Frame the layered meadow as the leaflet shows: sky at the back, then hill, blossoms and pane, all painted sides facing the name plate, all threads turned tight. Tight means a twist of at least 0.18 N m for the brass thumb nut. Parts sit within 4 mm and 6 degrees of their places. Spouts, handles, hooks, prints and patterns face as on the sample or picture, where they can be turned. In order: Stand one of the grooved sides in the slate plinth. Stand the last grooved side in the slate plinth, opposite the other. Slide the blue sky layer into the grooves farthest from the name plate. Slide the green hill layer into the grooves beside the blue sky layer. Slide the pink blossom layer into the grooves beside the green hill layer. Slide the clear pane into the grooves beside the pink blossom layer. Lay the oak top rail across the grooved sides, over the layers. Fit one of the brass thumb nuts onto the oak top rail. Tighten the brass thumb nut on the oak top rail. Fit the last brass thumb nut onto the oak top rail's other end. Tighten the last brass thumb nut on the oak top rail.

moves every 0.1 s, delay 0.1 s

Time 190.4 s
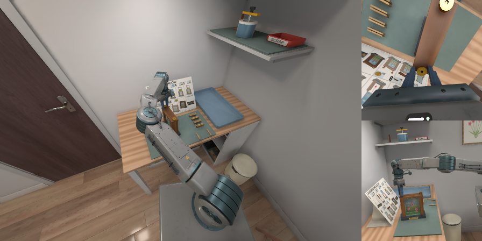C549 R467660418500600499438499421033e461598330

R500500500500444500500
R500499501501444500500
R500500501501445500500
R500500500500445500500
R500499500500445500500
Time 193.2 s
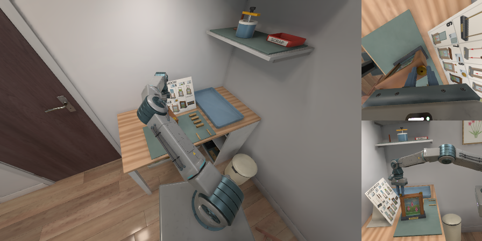C549 R467660418501600499497501600025e468586331

R500500500500555500500
R500500500500555500500
R500500500500555500500
R500500500500555500500
R500500500501555500500
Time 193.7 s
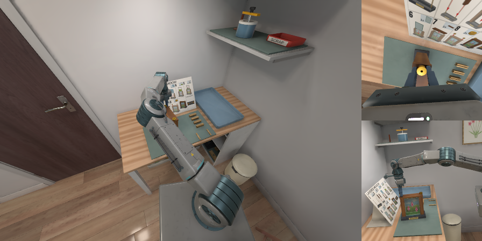C549 R467660418501600498580500560025e466590331

R500500500501556500500e494510500
R500500500500556500500
R501500500500555500500
R501500500500555500500
R501500500500555500500
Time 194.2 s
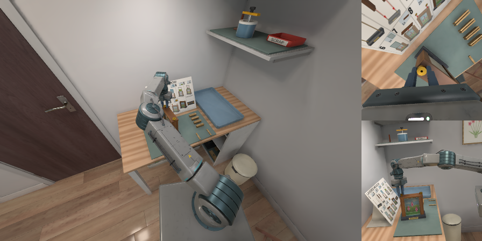C549 R467660418501600499592499460025e463594330

R501500500500555500500
R501500500500556500500
R501500500500556500500
R501500500500555500500
R501500500500555500500e497508499
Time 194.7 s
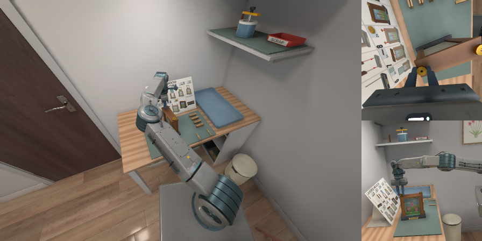C549 R467660418500600499512499401025e462597330

R501500500500555500500
R501500500500556500500
R501500500500556500500
R501500500500555500500
R501500500500551500500
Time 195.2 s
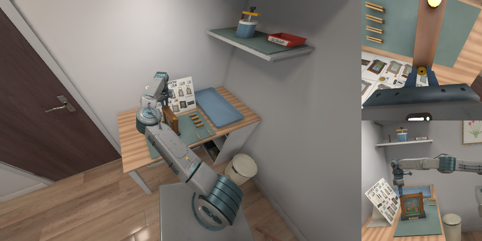C549 R467660418500600499420500440025e461600330

R501500500500532500500
R501500500500512500510
R501500500500502500508
hold
R499500499
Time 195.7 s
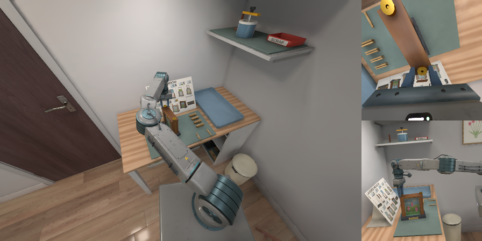C549 R467660418500600499401500485035e461601330

R499500499500496500500
R500500500500477500500
R501500500500456500500e501499502
R501500500500447500500
R500500500500445500500
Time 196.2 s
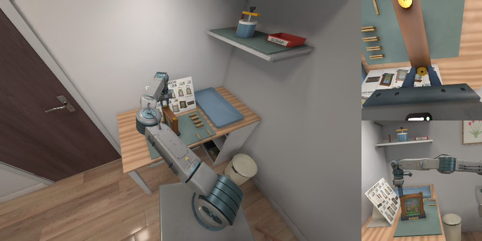C549 R467660418500600499412500453033e461600330

R500499501500444500500
R500500501500444500500
R500500500500445500500
R500500500500445500500e501497499
R500499500501445500500
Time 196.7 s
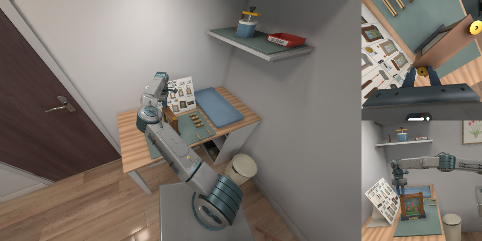C549 R467660418500600498486499401033e462597330

R500500500500445500500
R500500500500445500500
R500500501500444500500
R500499500500444500500
R500500499500445500500
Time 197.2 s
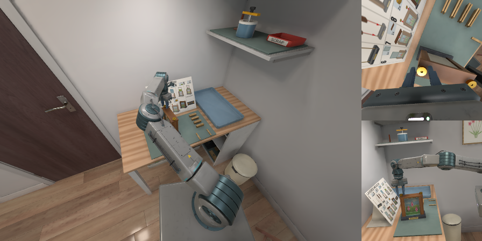C549 R467660418501600499585499447033e463594331

R500500499500445500500e501495499
R500500500500445500500
R499500500500445500500
R500499500500445500500
R500499500500444501500
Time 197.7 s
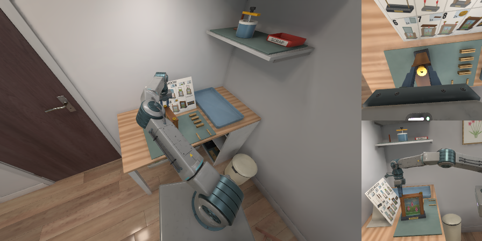C549 R467660418501600499589500546033e465591330

R500500500500444500500
R501500500500445500500
R500500499500449500500
R501500499500468500500
R500499500500489500500
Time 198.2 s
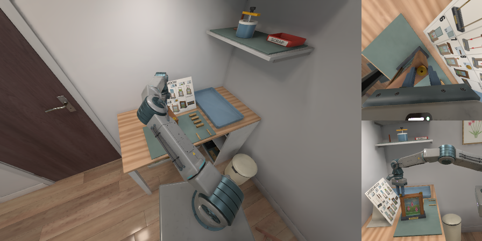C549 R467660418501600499507501600033e468586331

R500500500
R500500500500500500500
R501500500500500500467
hold
hold
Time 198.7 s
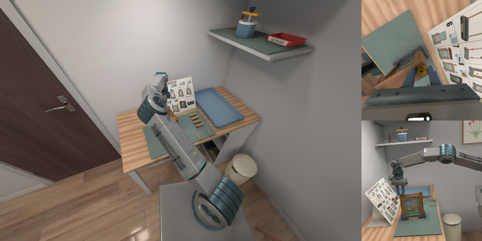C549 R467660418501600499497501600031e468585331

hold
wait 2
R500500500500523500500e496506499
R500500500500546500500
R500500500500555500500
R500500500500556500500
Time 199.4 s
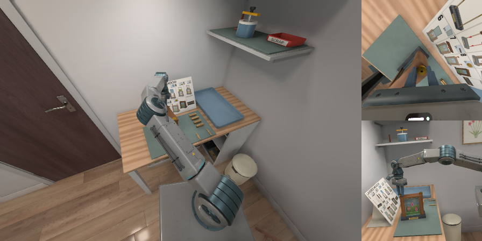C549 R467660418501600499530501595025e467587331

R500500500500555500500
R500500500500555500500
R500500501500555500500
R500500501500555500500
R500500501500555500500e496510500
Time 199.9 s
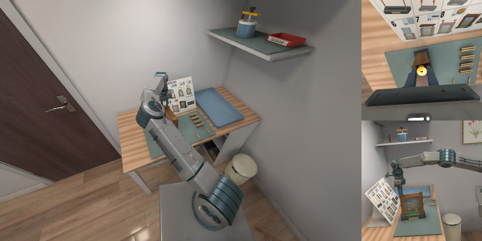C549 R467660418501600499598499522025e465591331

R500500501500556500500
R501500501500556500500
R501500501500555500500
R501500501500555500500
R501500500500555500500
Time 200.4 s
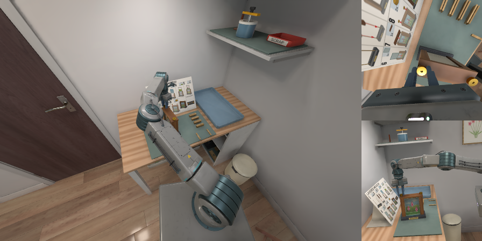C549 R467660418500600498568499427025e463595331

R501500500500556500500
R501500500500556500500
R501500500500555499500e497509500
R501500500500555499500
R501500500500556500500
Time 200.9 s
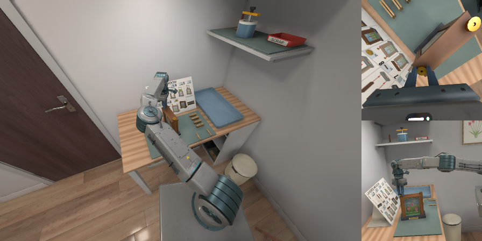C549 R467660418500600499471499404025e461598330

R501500500500556500500
R501500500500555500500
R501500500500551500500
R501500500500532500500
R501500500500512500510
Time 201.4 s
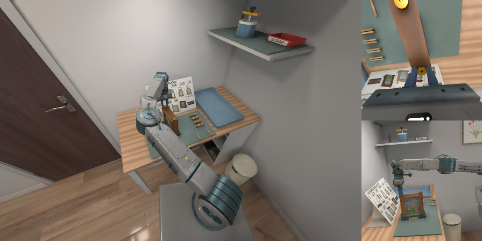C549 R467660418500600499403500475025e461601330

R501500500500502500508
hold
hold
R499500499500496500500
R500500500500477500500
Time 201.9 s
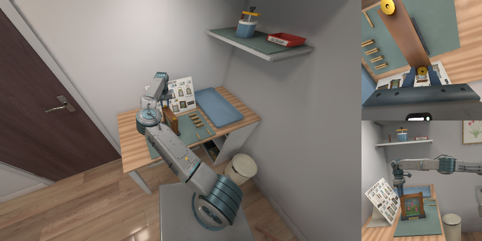C549 R468660418500600499401500485033e461601330

R500500500500456500500e500500500
R500500500500446500500
R500500500500445500500
R500499500500445500500
R501499501500445500500
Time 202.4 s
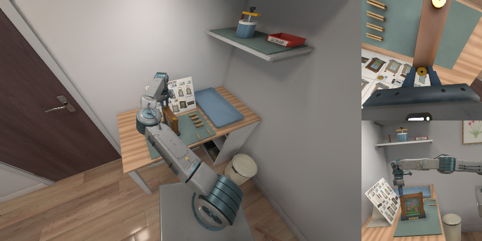C549 R467660418500600499438499421033e461600330

R500500500500444500500
R500500500500444500500
R500500500501445500500
R500500501500445500500e502497499
R500500500500445500500
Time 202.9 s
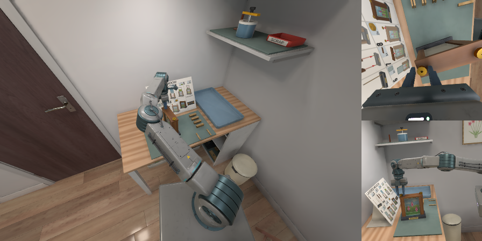C549 R467660418500600499537499407033e462596330

R500500500500445500500
R500499500500445500500
R500500500500444500500
R500500500500444500500
R500499500500445500500
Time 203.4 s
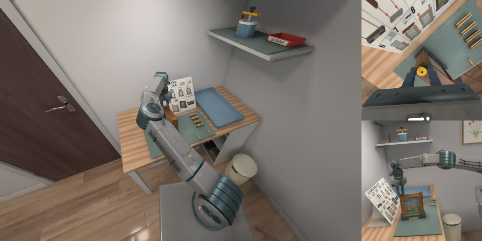C549 R467660418501600498599499485033e464593331

R500500499500445500500e502494499
R500500499500445500500
R500500500500445500500
R500499500500445500500
R501499500500445500500
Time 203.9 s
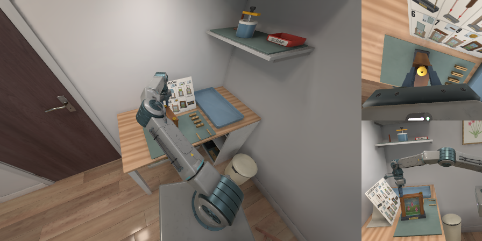C549 R467660418501600499570500571033e466589331

R501500500500448500500
R500500499500467500500e501497500
hold
hold
hold
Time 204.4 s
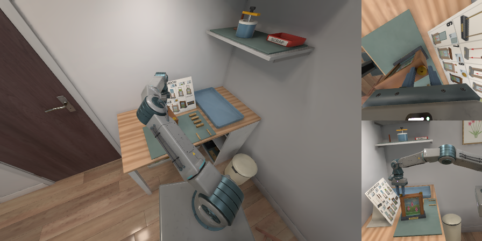C549 R467660418501600499497501600033e467586330

R501500501500500500467
hold
R500500500
hold
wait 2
R500500500500523500500
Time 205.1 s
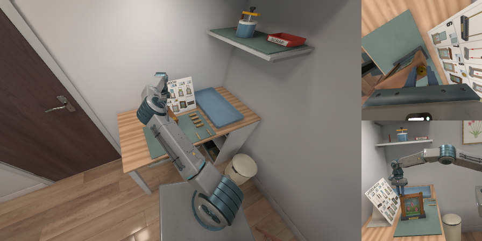C549 R467660418501600499497501600025e467586331

R500500500500547500500
R500500500500555500500
R500500500500555500500
R500500500500555500500
R500500501500555500500
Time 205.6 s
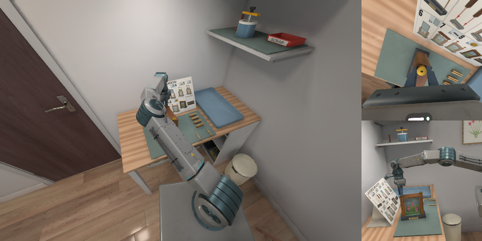C549 R467660418501600499558500581025e465589330

R500500501500555500500
R500500501500555500500
R500500501500556500500e496509498
R500500501501556500500
R500500501501555500500
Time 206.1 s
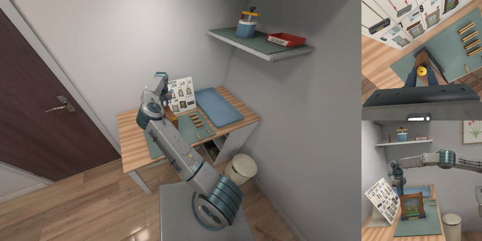C549 R467660418501600498598499480025e464594331

R501500501501555500500
R501500501500555500500
R501500501500555500500
R501500500500556500500
R501500500500556500500e496509499
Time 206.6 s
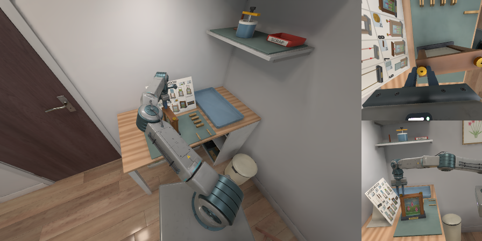C549 R467660418500600499533499406025e462596330

R501500500500555500500
R501500500500555500500
R501500500500556499500
R501500500500556499500
R501500500500555500500
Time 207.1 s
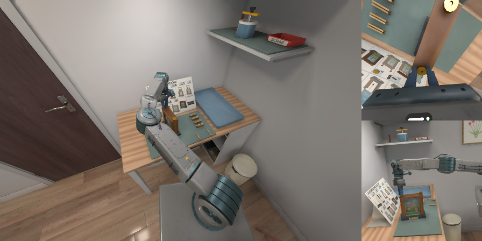C549 R467660418500600499434499424025e461600330

R501500500500551500500
R501500500500532500500
R501500500500512500510
R501500500500502500508
hold
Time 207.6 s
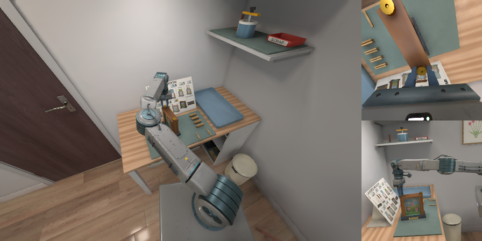C549 R467660418500600499401500485035e461601330

hold
R499500500500496500500
R500500500500477500500
R500500500500456500500e500499498
R500500500500447500500
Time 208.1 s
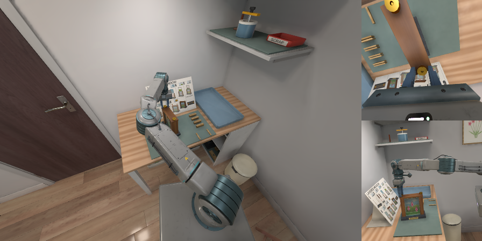C549 R467660418500600499404500471033e461601330

R500500500500445500500
R500499500500444500500
R500499500500444500500
R500500500500445500500
R500500500500445500500
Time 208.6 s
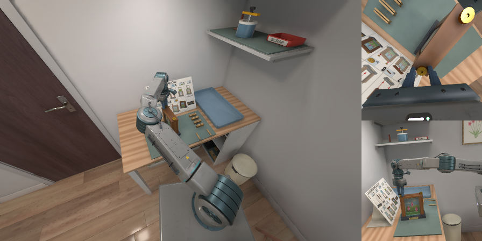C549 R467660418500600499466499406033e461598330

R501500501500445500500e501499499
R500500501500445500500
R500500500500445500500
R500499500500444500500
R500500500500444500500
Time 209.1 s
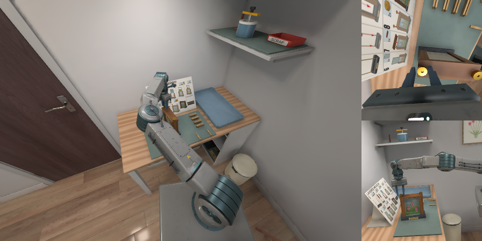C549 R467660418501600499571498430033e463596330

R500500500500445500500
R500500499500445500500
R500499499500445501500
R500499500500445500500
R500500500500445500500
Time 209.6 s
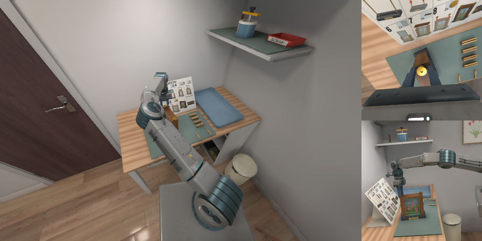C549 R467660418501600499596500527033e464592331

R499500500500444500500
R500500500500448500500e502496500
R501500500500468500500
R500500500500489500500
hold
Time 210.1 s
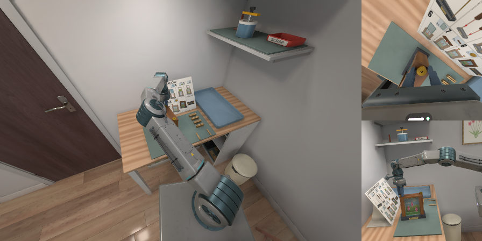C549 R467661418501600499541500591033e466589331

hold
R500500500500500500467
hold
hold
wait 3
R501500500500522500500
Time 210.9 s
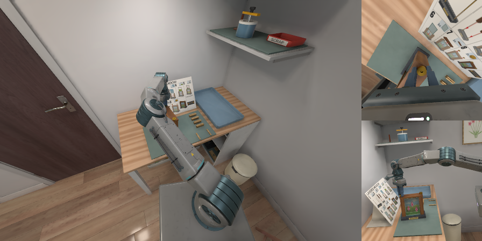C549 R467661418501600499537501593025e466589331

R501500500500544500500
R500500500500552500500
R500500500500552500500
R500500500500552500500
R500500500500552500500
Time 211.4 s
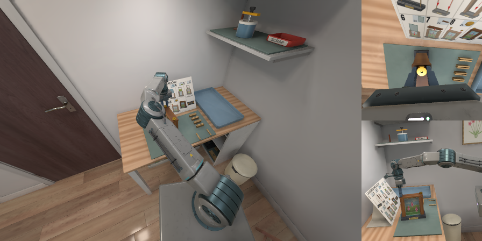C549 R467661418501600499584500554025e465592331

R500500500500552500500
R500500500500552500500
R500500500500551500500
R500501500501551500500e495509500
R500501500501552500500
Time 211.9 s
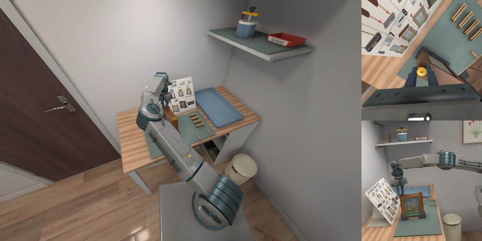C549 R467661418501600498592499460025e463595331

R500501500500552500500
R500502500500552500500
R500502500500552500500
R500503500500552500500
R500503500500552500500
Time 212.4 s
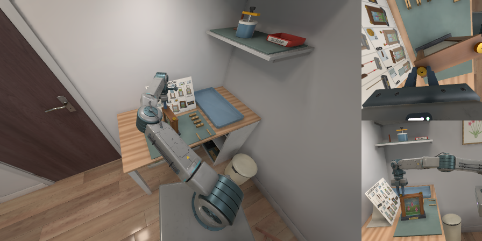C549 R467661418500600499509499400025e462598330

R500503500500552500500
R500504500500552500500
R500504500500552500500e497509500
R500504500500550500500e497510501
R500505500500539500500
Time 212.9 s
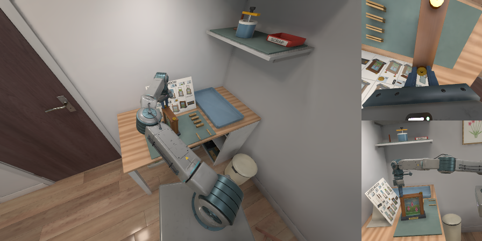C549 R467660418500600499429499430025e461601330

R500505500500526500500
R501504500500513500500
hold
hold
R501504500499512500500
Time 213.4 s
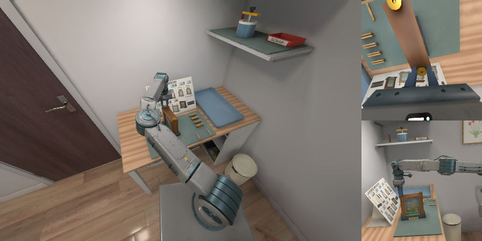C549 R467661418500600500404500474025e460602330

R501504500499522500500
R500503500500516500500
hold
R501503500
hold
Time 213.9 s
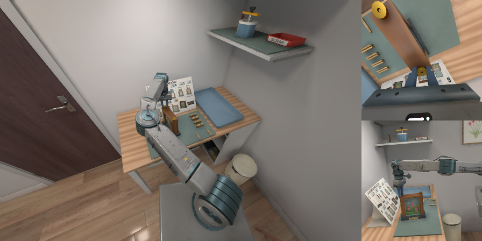C549 R467661418500600500400500495023e460602330

hold
R501501500
R501499500
R501498500
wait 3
R501498500500500500510
hold
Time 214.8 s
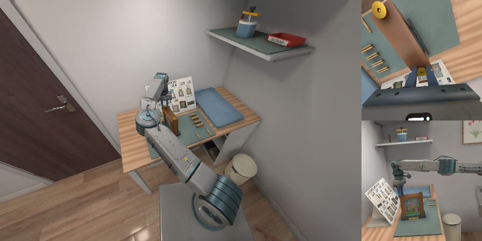C549 R467661418500600500400500495023e460602329

hold
hold
R499501500499496500500
R500501500499477500500
R501500500500460500500
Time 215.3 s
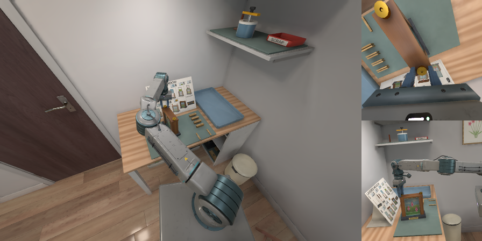C549 R467660418500600499400500493033e460602330

R500499500500470500500
R499500500500488500500
hold
hold
R500499499500501500467
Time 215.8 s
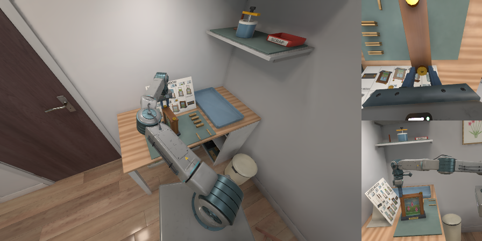C549 R467661418500600499411500454033e461601330

hold
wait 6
R501499500
hold
hold
R501499500500512500500
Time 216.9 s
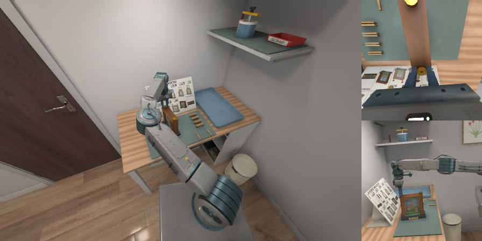C549 R467661418500600499411500455025e461601330

R501500500500521500500
R501502500500516500500
R501503500500507500500
R501504500
hold
